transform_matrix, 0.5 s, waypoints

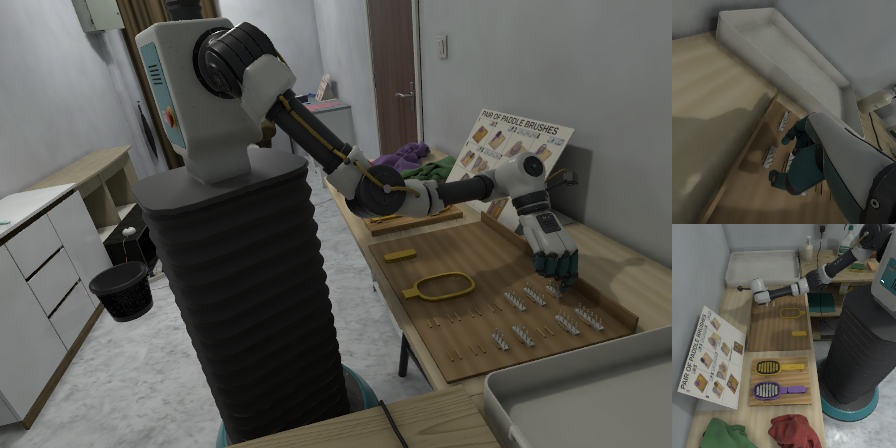R 405 -563 48, 0 0 -100, -43 -90 0, 28, tips 15 17 124, 16 76 125, 6 44 74, -10 40 66, -21 39 60. Base. Camera -270 -858 525, 48 77 -42, 80 -58 -14
matrix: 0.902 -0.433 0.002 0.405 -0.433 -0.902 0.004 -0.563 0.000 -0.005 -1.000 0.048; gripper: 0.028; thumb: 0.015 0.017 0.124; index: 0.016 0.076 0.125; middle: 0.006 0.044 0.074; ring: -0.010 0.040 0.066; little: -0.021 0.039 0.060
base: 0.000 0.000 0.000

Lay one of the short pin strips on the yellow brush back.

matrix: 0.905 -0.425 0.000 0.411 -0.425 -0.905 -0.003 -0.568 0.001 0.003 -1.000 0.033; gripper: 0.027
